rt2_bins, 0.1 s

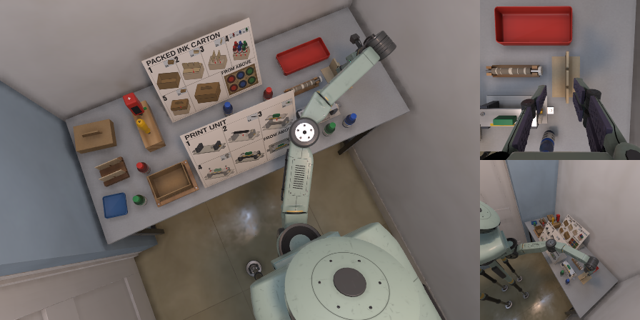R 728 -500 152, 26 0 -97, -3 -100 -1, 45. Base. Camera 335 146 1295, 20 -10 -97, -43 -90 0

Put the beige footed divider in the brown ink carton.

0 128 127 127 129 129 128 160 128 128 128
